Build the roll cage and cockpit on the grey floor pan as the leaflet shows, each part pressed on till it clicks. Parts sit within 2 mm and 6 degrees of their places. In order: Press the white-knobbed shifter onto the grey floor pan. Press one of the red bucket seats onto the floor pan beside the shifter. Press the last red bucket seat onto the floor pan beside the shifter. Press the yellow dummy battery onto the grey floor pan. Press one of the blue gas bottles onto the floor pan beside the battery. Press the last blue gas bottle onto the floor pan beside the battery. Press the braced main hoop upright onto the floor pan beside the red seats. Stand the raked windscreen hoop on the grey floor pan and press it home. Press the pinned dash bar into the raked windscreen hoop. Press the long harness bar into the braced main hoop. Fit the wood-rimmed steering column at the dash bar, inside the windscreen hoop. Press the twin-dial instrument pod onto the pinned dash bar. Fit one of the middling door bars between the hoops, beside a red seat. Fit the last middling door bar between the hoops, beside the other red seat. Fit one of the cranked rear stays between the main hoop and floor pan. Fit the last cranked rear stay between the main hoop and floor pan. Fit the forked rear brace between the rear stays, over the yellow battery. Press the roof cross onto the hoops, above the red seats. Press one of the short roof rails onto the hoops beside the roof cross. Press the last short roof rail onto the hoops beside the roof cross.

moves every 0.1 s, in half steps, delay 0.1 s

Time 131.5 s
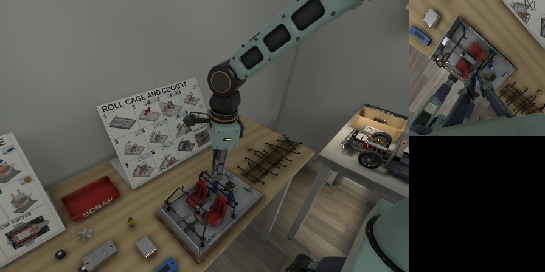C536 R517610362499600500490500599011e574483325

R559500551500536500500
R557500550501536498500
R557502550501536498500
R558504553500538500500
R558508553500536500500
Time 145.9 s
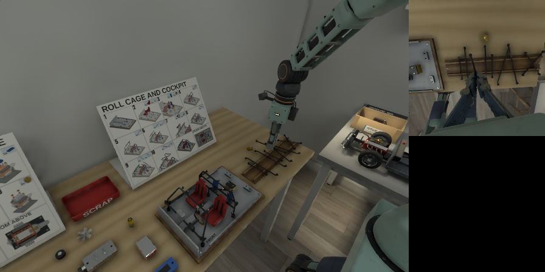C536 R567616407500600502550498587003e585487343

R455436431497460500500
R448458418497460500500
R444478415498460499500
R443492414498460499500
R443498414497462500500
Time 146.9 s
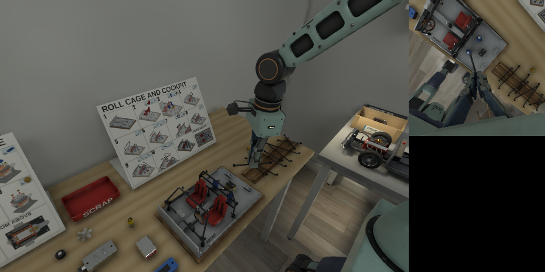C536 R537606362500600501477499597003e588478319

R443506411499460502500
R443514411499460502500
R443526414497462500500
R447548422497462500500
R457570438499462502500
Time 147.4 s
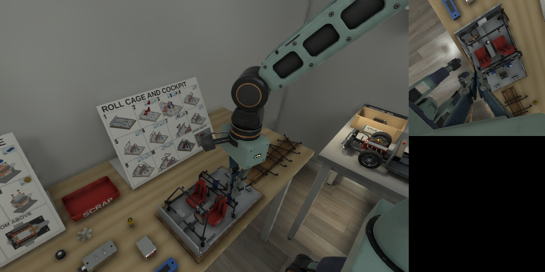C536 R522612339501600501444500583003e580480318

R474584462499468502500
R490586484499478502500
R498566499500488503500
R501544498
R500520500
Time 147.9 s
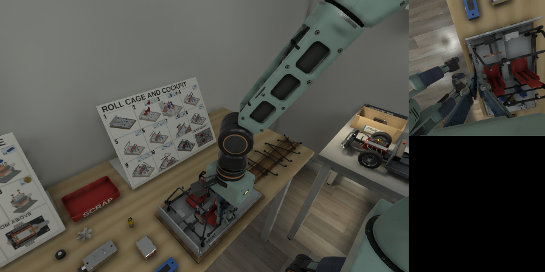C536 R518631334500600500429500571003e565487324

hold
hold
hold
R493504505
R487508510
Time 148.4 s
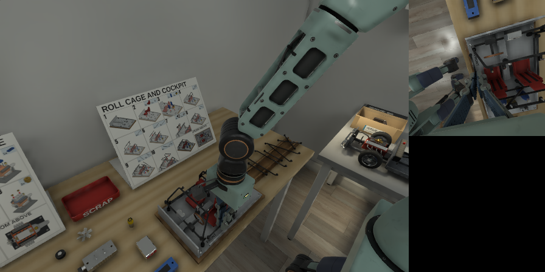C536 R518632334499600501430499571003e565487324

R488508509
R496506505
R500508500
R501510498
R500506500
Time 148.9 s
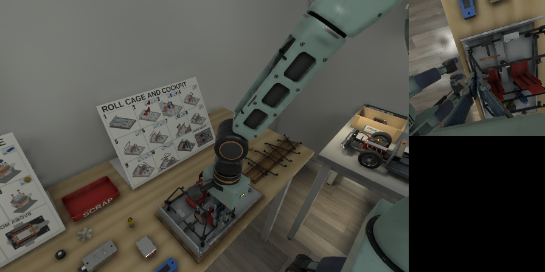C536 R516635335499600501430499571003e562489326

R500502500
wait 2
R500506500
R500510500
R500510500
R500514500
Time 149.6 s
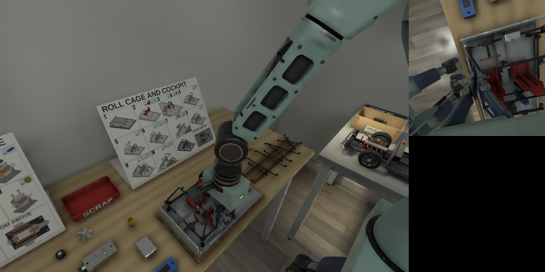C536 R516635336499600501430499571003e561490326

hold
hold
R500504500
R500498500
R500496500
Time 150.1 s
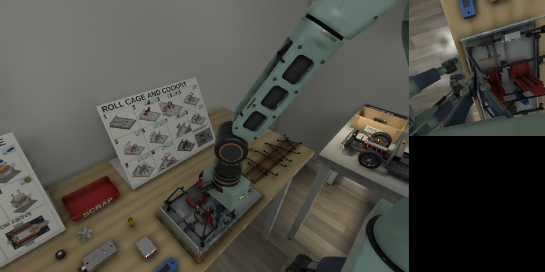C536 R516635336499600501430499571003e562490326

hold
hold
R500498500500500500510
R500500500500500500505
hold
hold
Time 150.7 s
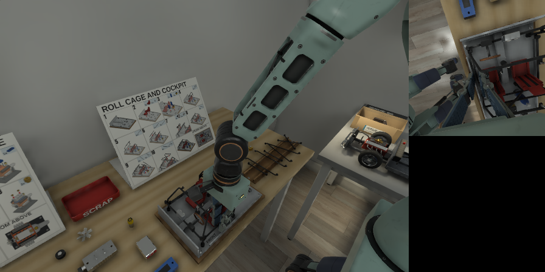C536 R516635336499600501430499571016e562490326

hold
hold
hold
R500480500
R500458500500504500500
R503432502502516497500
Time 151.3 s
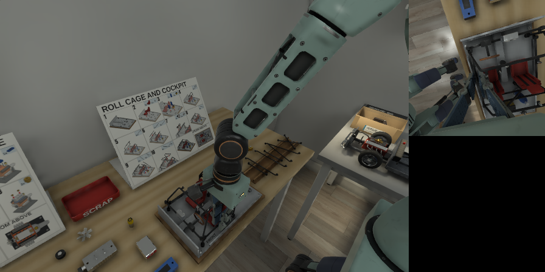C536 R516631336499600501430499572011e565487325

R505416509505528494500
R513410523503534492500
R523416539505538491500
R534432557505540491500
R542452566503538490500
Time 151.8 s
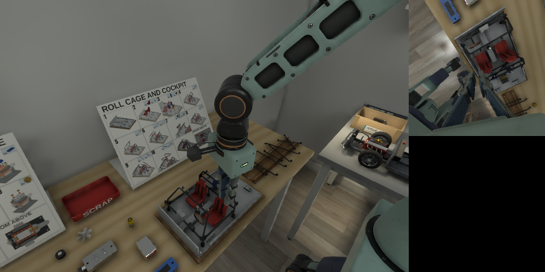C536 R521609343506600504456499590011e578480317

R547470576503538490500
R548484581503538490500
R546494580503536490500
R546500580503536490500
R548502578501538488500
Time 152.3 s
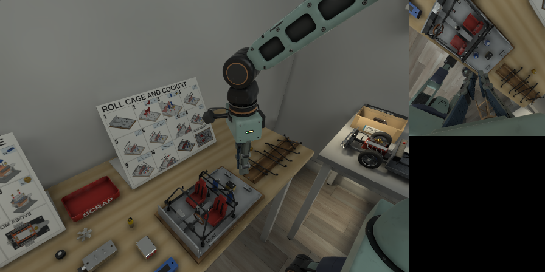C536 R534604364516599502489500599011e579481322

R546500580500538490500e480516532
R546500580500538490500
R546502580500536490500
R546508580500536490500
R546514580499536492500
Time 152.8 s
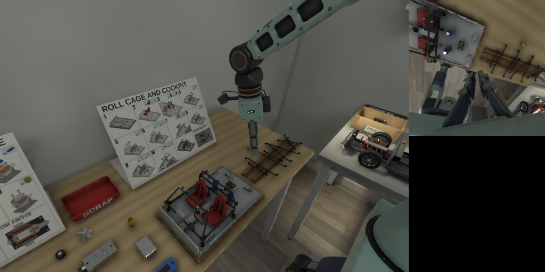C536 R547605386524597494524500597011e574486334

R545528576499538492500
R543544572497536490500
R536562561497536490500
R529578551496536492500
R517588534498536493500
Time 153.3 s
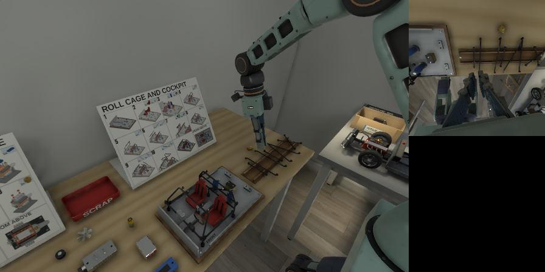C536 R558619404528594481556500583011e567501353

R511590519498532493500
R505574507498524496500
R503552500498514499500
R501526498500506500500
hold
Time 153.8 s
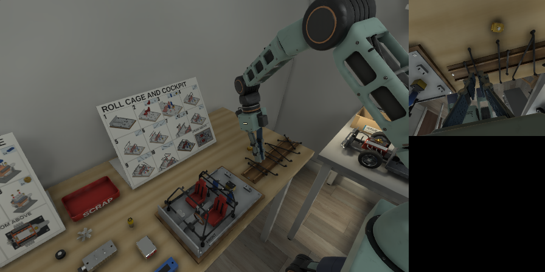C536 R559636406527592473571500570011e563513363

R500500500
hold
R501502498
R504514495503500500500
R507528491
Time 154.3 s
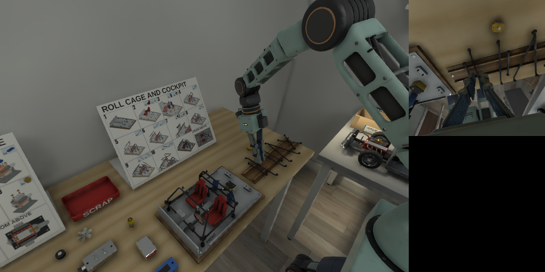C536 R560637406527593474571499570011e563513363

R510530490
R508524493
R504514495
hold
R500500500
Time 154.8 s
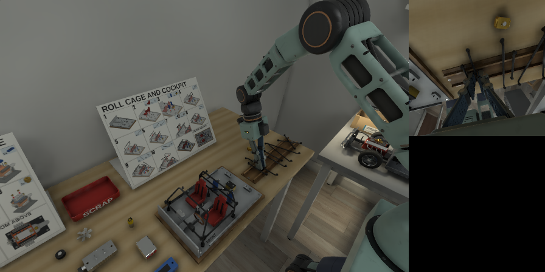C536 R561642404527593474571499570011e562515364

hold
R500500500500500500489
hold
hold
hold
hold
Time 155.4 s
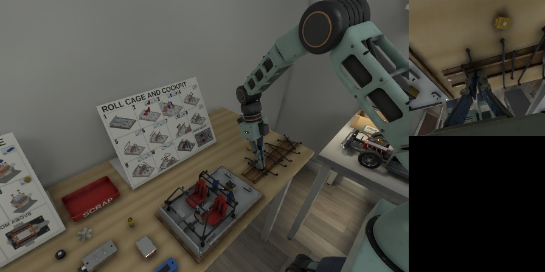C536 R561642404527593474571499570003e562515364

hold
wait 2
R500482500500498500500
R500464500502492501500
R500452497505482507500
R501450493507472511500
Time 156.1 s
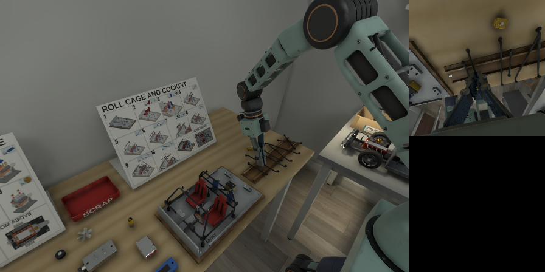C536 R561636404527594478566499575003e564509360

R496450489509468512500
R492452484509466512500
R489456479507466513500
R487460474507468513500
R485466470504468514500
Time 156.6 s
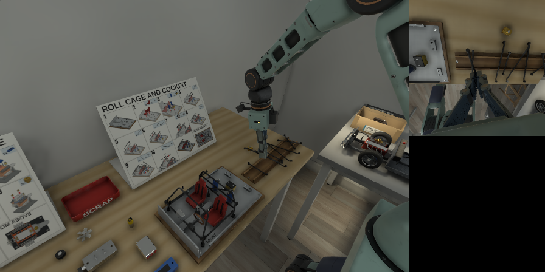C536 R559623399519598493540499591003e572494347

R480472467503466515500
R480480464503466515500
R480484464502468514500
R478488463500468516500
R478490463500468516500
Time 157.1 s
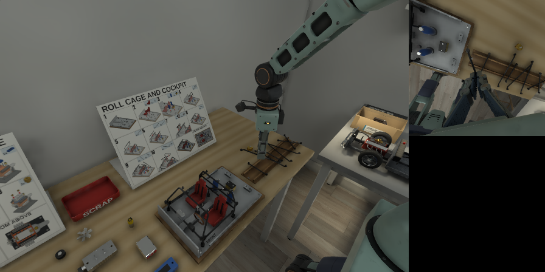C536 R553618390507600500510499599003e581485337

R478494463499466517500
R476498463498466516500
R477500464498468516500
R479500463498468516500
R478500463495466516500
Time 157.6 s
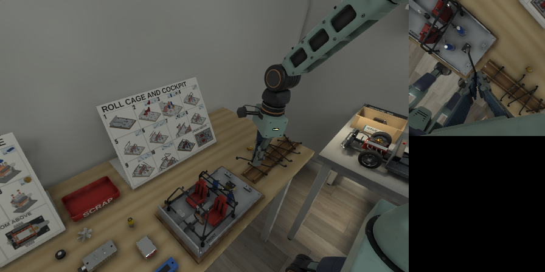C536 R547617380492600499479499598003e588482333

R476500463493466515500
R476500463493466515500
R474502462492466517500
R476506463490468515500
R476510463492468514500
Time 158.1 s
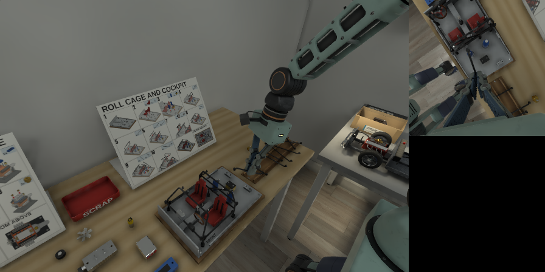C536 R541618370481598490452500588003e591482334

R478518467490466513500
R479528471490468513500
R487534484493478509500
R497532495495488506500
R500518500498494503500
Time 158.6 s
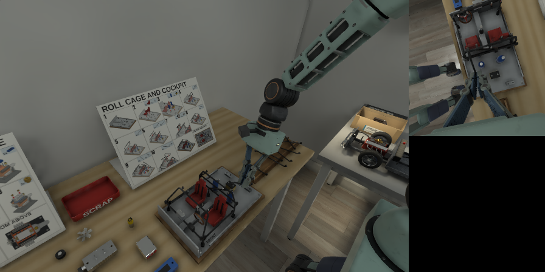C536 R536625364475594476431500572003e592488346

hold
R500500500
hold
hold
R502506501
R502512501
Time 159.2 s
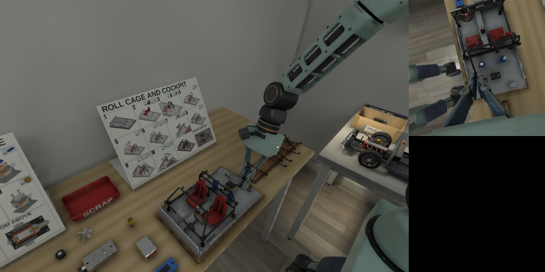C536 R536626364475594476430500571003e592488347

R500512500
R500508500
R501508498
R500510500
hold
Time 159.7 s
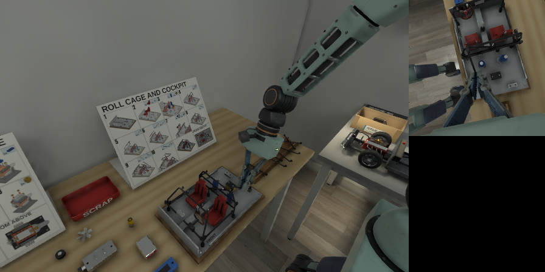C536 R537629364475594476430500571003e591490350

R500502500
hold
hold
R500506500
R500510500
R500512500
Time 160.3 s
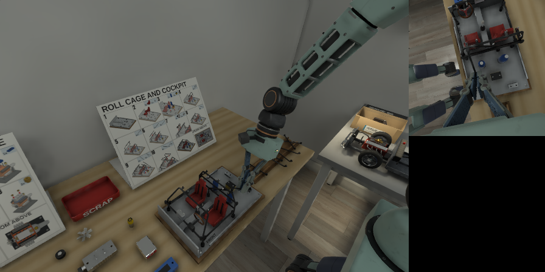C536 R537630364475594476430500571003e591490350

R500514500501500498500
hold
hold
R500506500
R500498500
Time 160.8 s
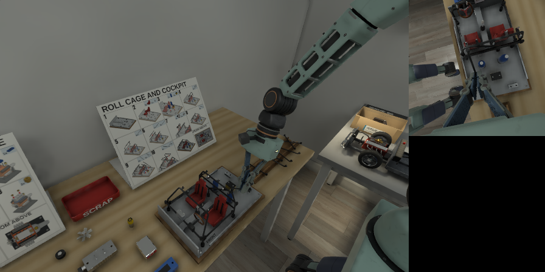C536 R537630364475594476430499571003e591490350

hold
hold
R500496500
hold
R500498500500500500510
R500500500500500500505
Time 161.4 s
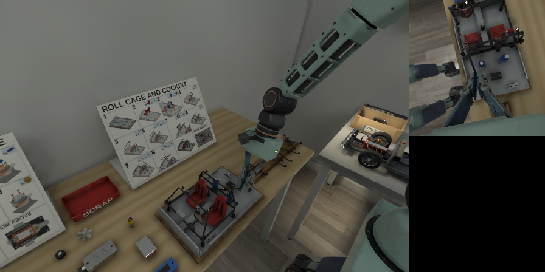C536 R537629364475594476430499571007e591490350

hold
hold
hold
hold
R505482504500502500500
R509464507501506498500
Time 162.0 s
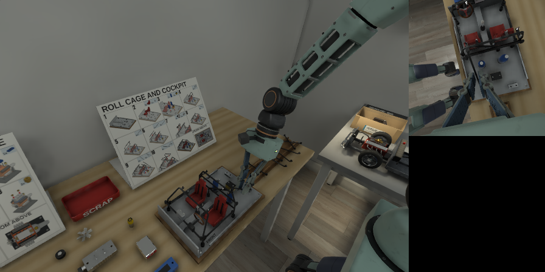C536 R537628364475594476430500572011e592489349

R516458518507518495500
R523464529507528491500
R529474541507534491500
R532486546506536489500
R533494549506538489500
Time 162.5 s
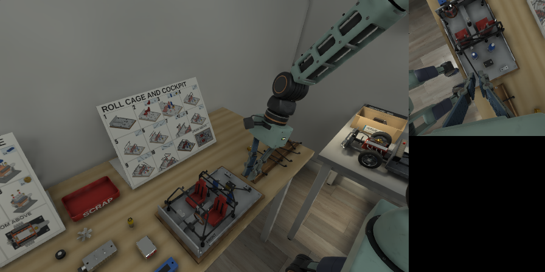C536 R544620372477597488451499587011e593483338

R531498548506536487500
R531500548506536487500
R532500546506536487500
R532500546503536487500
R530500546503536487500
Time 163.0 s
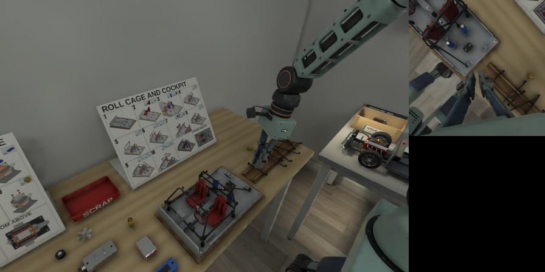C536 R552619384485599498480499598011e592483337

R530500546501534486500
R530500546501534486500
R530500546500536487500
R530500546500536487500
R530502546498536486500
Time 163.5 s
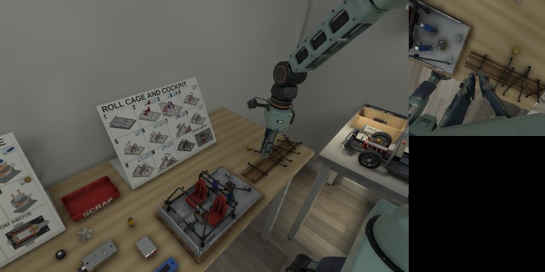C536 R561619398498600501516500599011e586486341

R530506546498536486500e467522525
R531510548496536486500
R528512548496536486500
R528520548496536489500
R528528545496534489500
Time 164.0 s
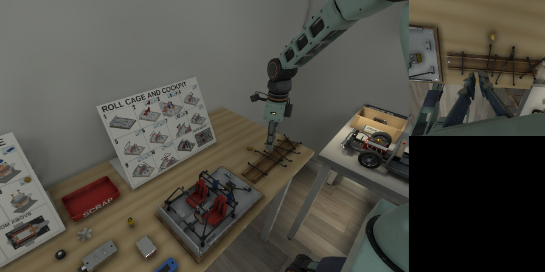C536 R569622411510599495549500587011e578494351

R526540538494534488500
R518550529493534489500
R510552516493528492500
R505544507497520495500
R500524500500510497500
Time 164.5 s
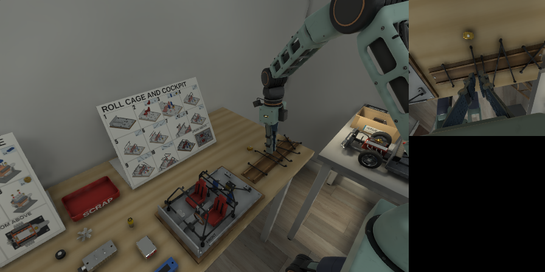C536 R573633417515598485569500572011e574505361

R500508500
hold
hold
R501514498
R504528495
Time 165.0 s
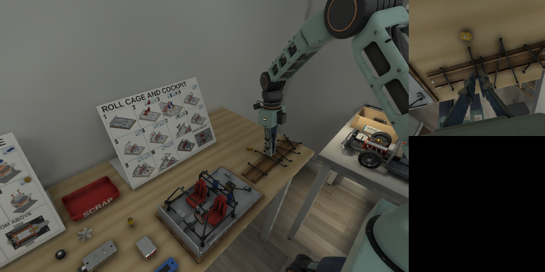C536 R573635417515598485571499570011e572507363

R505532494
R504528495
hold
R501506498
R500500500
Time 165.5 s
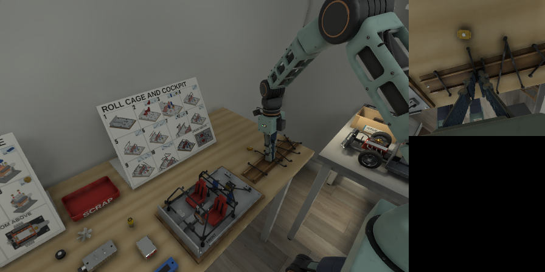C536 R574642416515598485571499570011e572510365

R500500500
R500500500500500500489
hold
hold
hold
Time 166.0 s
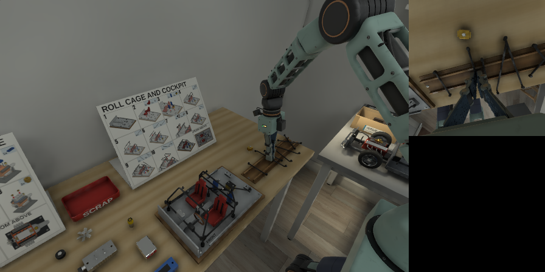C536 R574642416515598485571499570004e572510365

hold
hold
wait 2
R500482500502498501500
R500462500503492502500
R497444498505482507500
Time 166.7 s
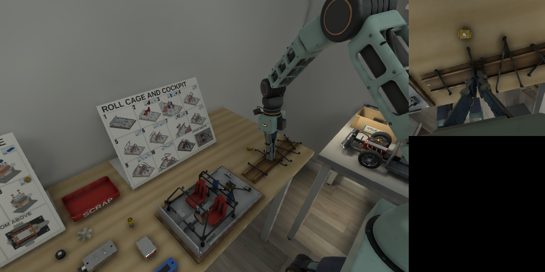C536 R574638416515598487569499572003e573507363

R493438492507472511500
R487438487509468512500
R478444483509466512500
R466454478507466513500
R461464475504466514500
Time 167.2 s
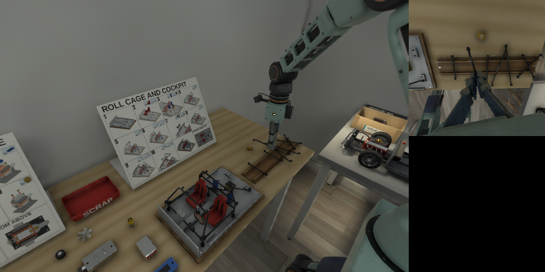C536 R569623412506600498545499589003e581493351

R458472472504466514500
R455478470504468514500
R454486468505468517500
R452492470502466517500
R452496470500466516500
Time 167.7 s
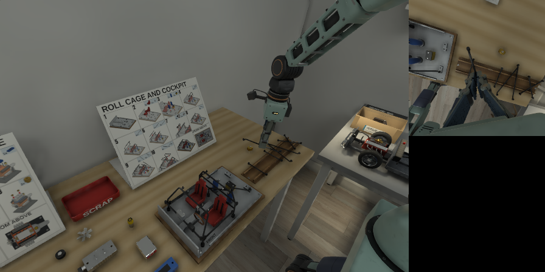C536 R558618405494600503519499598003e586488344

R452498470499466517500
R454498471499466517500
R454500471499468517500
R451500472498468516500
R451502472496466518500
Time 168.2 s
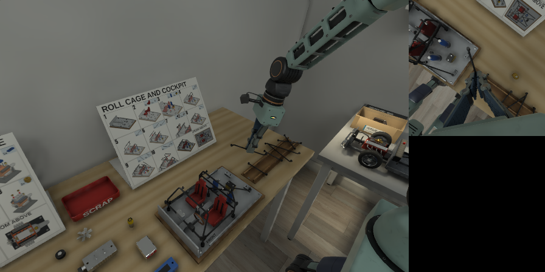C536 R544617396478598497484499599003e591487344

R451500472495466516500
R451500472495466516500
R450500470495466516500
R450502470492468517500
R448504472490466515500
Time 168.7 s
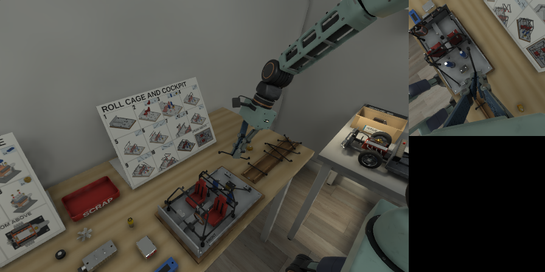C536 R530617388467593484454499589003e593491351

R448510472492466514500
R451520474492468514500
R458530479490470513500
R474536487493478509500e487540543
R491532495496490505500
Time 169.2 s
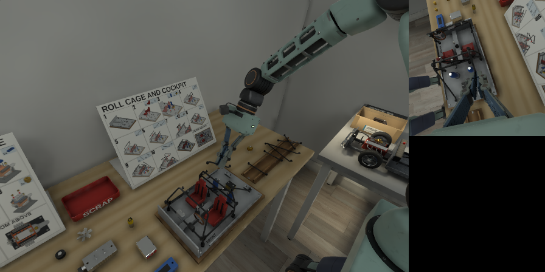C536 R519624383465587466431500572003e590501364

R498518499
R502506501
hold
hold
R502506501500498500500
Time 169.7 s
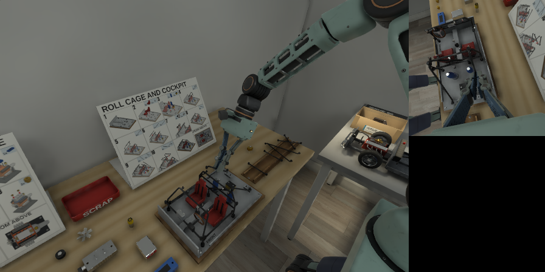C536 R519626382464587466430500572003e590503365

R502510501502498501500
R500510500
R500508500
R500508500
R500510500
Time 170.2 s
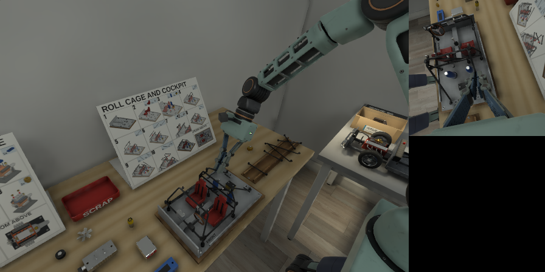C536 R519629383464587466430499571003e590504367

hold
R500502500
hold
hold
R500506500
R500512500
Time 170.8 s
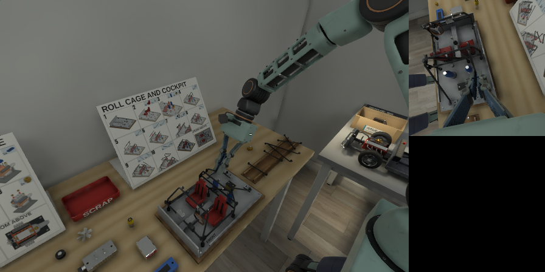C536 R519630383464587466430499571003e589505367

R500514500
R500516500
hold
hold
R500506500
R500498500
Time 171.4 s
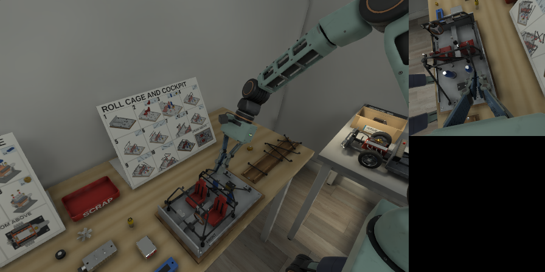C536 R519630383464587466430499571003e590505367

R500496500
hold
R500496500
hold
R500496500500500500510
R500498500500500500505
R500502500
